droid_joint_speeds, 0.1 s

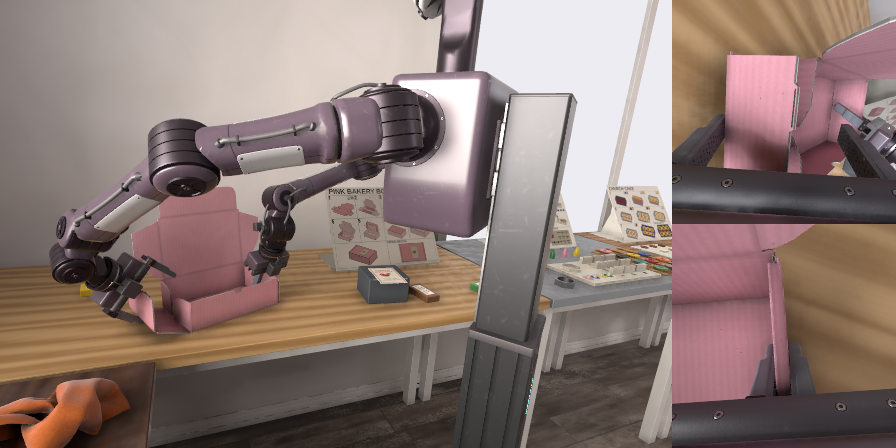R joints 73 2 -103 71 -67 -38 -12, 536 28 826, 44 -10 -89, -19 -98 2, 9. L joints 77 44 -118 45 -27 66 -65, 589 308 871, 8 -78 -62, -12 -62 77, 110. Torso joints 772. Base. Camera -202 769 1261, 53 -81 -23, -83 -56 6

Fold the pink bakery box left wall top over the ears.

[0.00, 0.00, 0.00, 0.00, 0.00, 0.00, 0.00, 0.93, -0.14, 0.34, 0.43, 0.53, 0.08, -0.42, 0.07, 0.00, 0.000, 0.000, 0.000, 0.00]
